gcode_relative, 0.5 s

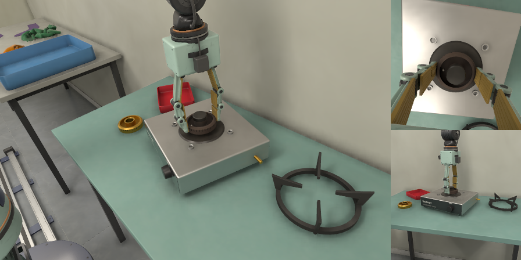R 681 -321 119, 1 0 -100, 96 -28 1, 90. Camera 278 -829 565, 48 64 -60, 75 -66 -11

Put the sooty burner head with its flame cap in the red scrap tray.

G91 G1 X0.3 Y-0.1 Z18.3 A0.2 B0.2 C0.0 S81.7
